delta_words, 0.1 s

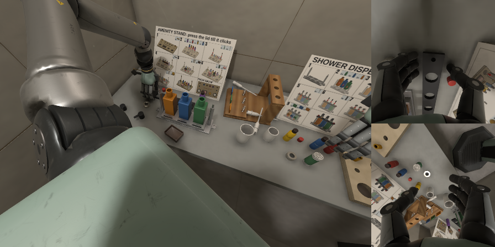R 440 351 188, 0 100 -1, -84 -1 -54, 66, tips 0 -43 145, 23 41 147, 0 41 147, -23 41 147. L -186 583 623, 0 100 0, 37 0 93, 58, tips 0 38 145, 23 -38 147, 0 -38 146, -23 -38 146. Base. Head 45 55. Camera 600, 0 82 57, 100 0 0

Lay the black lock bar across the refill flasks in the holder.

R right 0 open 1t500499500i500500500m500500500r500500500 L left 2 down 2 near 1 tipaway 0 open 2t500500500i500497500m500497500r500497500 B500500500 E500500
